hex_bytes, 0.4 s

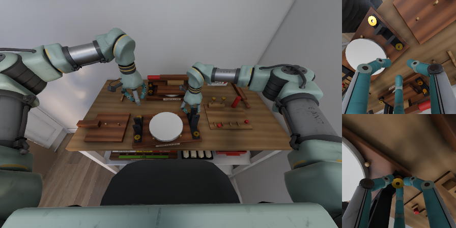R 112 498 436, 0 100 0, 98 0 20, 20, tips 0 -21 146, 11 12 145, -13 10 145. L -163 381 408, 1 100 -1, -99 1 17, 40, tips 0 28 146, 25 -14 147, -24 -14 146. Base. Camera 554, 0 77 64, 100 0 0

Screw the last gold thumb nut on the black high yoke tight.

7FE7F3803806802369CDD80077582188185A82F79387382E800800800800800800B6C800800800800800800800800800800800800
